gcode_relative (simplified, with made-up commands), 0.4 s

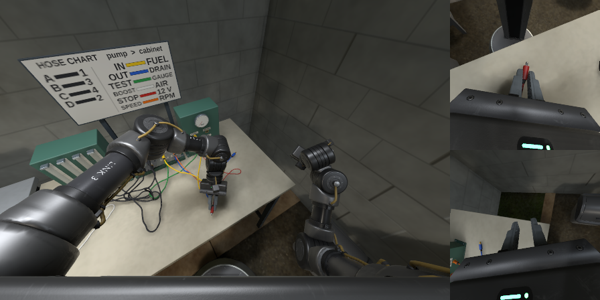R 547 -338 186, 57 -23 -79, -60 -77 -21, 25. L 386 55 56, -57 8 -82, 12 99 1, 11. Base. Head 0 48. Camera 129 0 717, 67 0 -74, 0 -100 0

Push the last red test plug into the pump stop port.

T2 G91 G1 X14.7 Y8.7 Z29.3 A1.3 B-0.6 C14.8 S0.3
